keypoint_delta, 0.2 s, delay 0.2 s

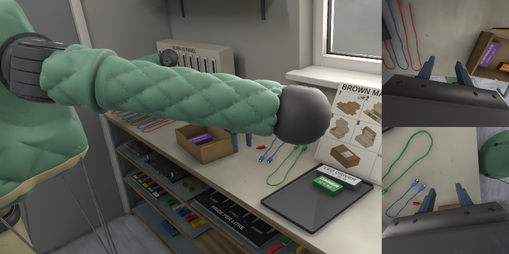R 107 586 1092, 0 100 1, -87 0 -49, 49. L -146 547 1539, 0 100 0, 44 0 -90, 50. Base. Camera 699, -6 41 91, 99 13 0

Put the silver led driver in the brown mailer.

R611507449498500503501500498 L501500500499501500499500500 B500500500
